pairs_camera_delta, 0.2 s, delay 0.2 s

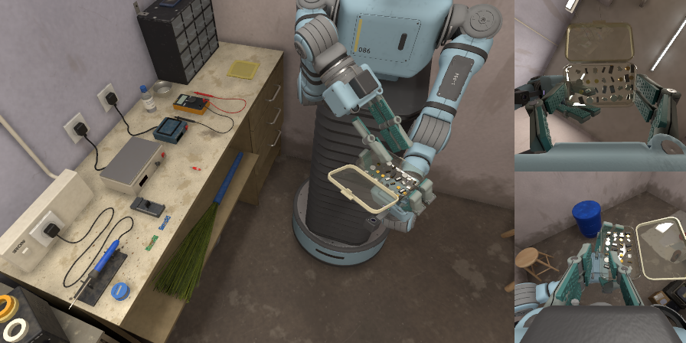R 235 -43 584, 57 82 2, -79 55 -27, 28. L 234 0 577, -40 -45 -80, 59 54 -60, 104. Camera 902, -6 -63 -77

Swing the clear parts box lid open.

R: position x=+0 y=+1 z=+1 grip=-28 | L: position x=+0 y=+0 z=+0 grip=-10
